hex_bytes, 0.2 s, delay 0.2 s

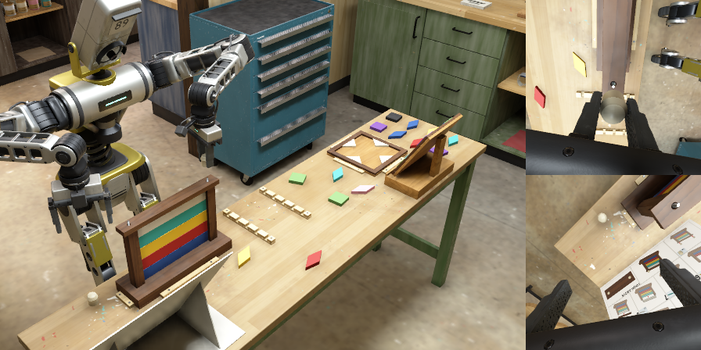R -429 894 1100, 0 100 0, 95 0 32, 110. L -156 899 1392, 0 100 1, -60 0 80, 29. Base. Camera 1225, 0 56 83, 100 -1 0

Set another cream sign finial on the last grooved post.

8008008008008008000007FE800805800800800D03800800800
